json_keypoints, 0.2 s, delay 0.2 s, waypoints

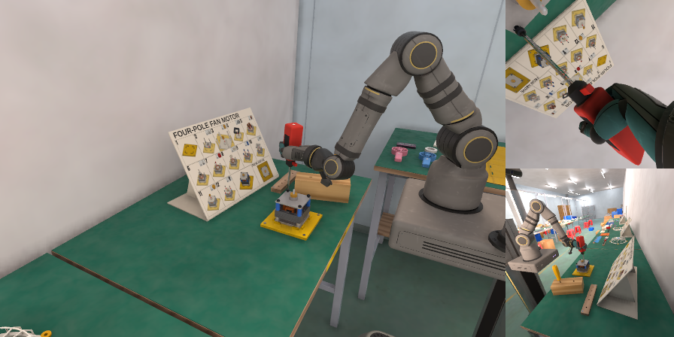R 514 24 230, 50 -87 2, 87 50 2, 8, tips 10 24 100, 15 48 103, 3 41 104. Base. Camera 139 938 577, 44 -80 -40, -87 -49 1
{"arm": {"points": [454.0, 127.6, 227.1, 501.7, 16.6, 229.8, 526.2, 30.8, 230.3], "thumb": [10.2, 23.5, 100.2], "index": [15.0, 48.3, 102.7], "middle": [3.2, 40.6, 104.4]}, "base": [0.0, 0.0, 0.000]}

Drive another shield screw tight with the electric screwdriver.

{"arm": {"points": [454.1, 127.5, 226.3, 505.8, 18.7, 228.9, 523.1, 28.8, 229.2], "thumb": [13.4, 43.8, 95.3], "index": [16.6, 33.5, 96.9], "middle": [4.8, 28.3, 98.0]}, "base": [-0.6, -1.0, 0.000]}
